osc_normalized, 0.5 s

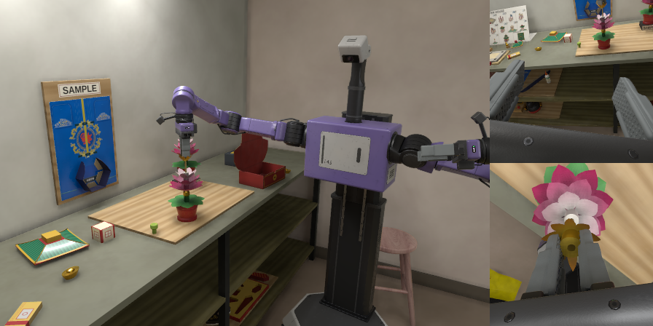R 501 -490 1084, 0 0 -100, -52 -85 0, 20. L 427 335 1200, 29 -94 -15, -91 -23 -35, 94. Camera 1512 511 1446, -78 -56 -27, -58 81 2

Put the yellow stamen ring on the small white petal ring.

[-0.003, 0.002, -0.252, 0.000, 0.000, 0.000, 0.65, 0.000, 0.000, 0.000, 0.000, 0.000, 0.000, -1.00]
